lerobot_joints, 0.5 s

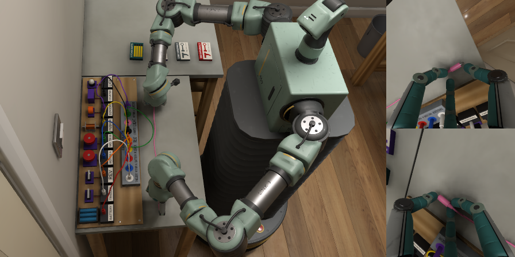R joints 78 25 -106 104 -148 119 135, 437 -181 26, -2 -40 -92, 5 92 -40, 23, tips 0 -38 147, 9 5 147, -9 5 147. L joints 77 48 -98 112 -134 95 126, 438 247 40, -1 5 -100, 3 100 4, 29, tips 0 38 147, 13 -8 146, -13 -8 147. Torso joints 388. Base. Camera 534 718 1297, -16 -51 -85, -99 10 12
{"right_j1.pos": 78.2, "right_j2.pos": 25.0, "right_j3.pos": -105.5, "right_j4.pos": 103.7, "right_j5.pos": -148.2, "right_j6.pos": 118.8, "right_j7.pos": 135.5, "right_grip.pos": 16, "right_thumb_x.pos": 0.0, "right_thumb_y.pos": -37.6, "right_thumb_z.pos": 146.7, "right_index_x.pos": 8.5, "right_index_y.pos": 5.0, "right_index_z.pos": 146.9, "right_middle_x.pos": -8.8, "right_middle_y.pos": 5.3, "right_middle_z.pos": 146.8, "left_j1.pos": 77.3, "left_j2.pos": 48.1, "left_j3.pos": -98.4, "left_j4.pos": 111.7, "left_j5.pos": -134.4, "left_j6.pos": 94.8, "left_j7.pos": 125.9, "left_grip.pos": 21, "left_thumb_x.pos": 0.0, "left_thumb_y.pos": 37.7, "left_thumb_z.pos": 146.6, "left_index_x.pos": 12.9, "left_index_y.pos": -7.8, "left_index_z.pos": 146.3, "left_middle_x.pos": -12.9, "left_middle_y.pos": -8.3, "left_middle_z.pos": 146.7, "t1.pos": 387.7, "forward.pos": 0.0, "left.pos": 0.0, "turn_left.pos": 0.0}

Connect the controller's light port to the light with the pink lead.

{"right_j1.pos": 81.9, "right_j2.pos": 7.0, "right_j3.pos": -121.4, "right_j4.pos": 88.9, "right_j5.pos": -147.7, "right_j6.pos": 132.6, "right_j7.pos": 131.1, "right_grip.pos": 16, "right_thumb_x.pos": 0.0, "right_thumb_y.pos": -37.3, "right_thumb_z.pos": 146.7, "right_index_x.pos": 8.3, "right_index_y.pos": 4.8, "right_index_z.pos": 146.8, "right_middle_x.pos": -9.2, "right_middle_y.pos": 5.5, "right_middle_z.pos": 146.7, "left_j1.pos": 77.3, "left_j2.pos": 48.2, "left_j3.pos": -98.4, "left_j4.pos": 111.8, "left_j5.pos": -134.4, "left_j6.pos": 94.8, "left_j7.pos": 125.9, "left_grip.pos": 21, "left_thumb_x.pos": 0.0, "left_thumb_y.pos": 37.0, "left_thumb_z.pos": 146.3, "left_index_x.pos": 13.0, "left_index_y.pos": -8.5, "left_index_z.pos": 146.8, "left_middle_x.pos": -13.6, "left_middle_y.pos": -8.9, "left_middle_z.pos": 146.8, "t1.pos": 387.7, "forward.pos": 0.1, "left.pos": 0.1, "turn_left.pos": 0.0}
